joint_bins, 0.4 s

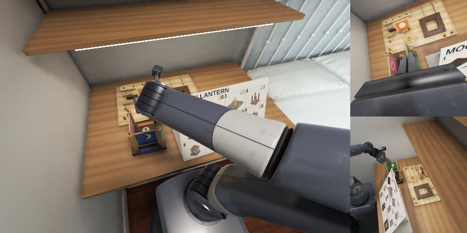R joints -34 -14 118 -34 44 53, 379 109 261, 67 -2 -74, -3 -100 0, 3. Torso joints 388. Base. Camera 11 133 655, 58 -17 -80, -28 -96 0

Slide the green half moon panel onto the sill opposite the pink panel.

128 129 131 125 124 132 0 128 128 128 128
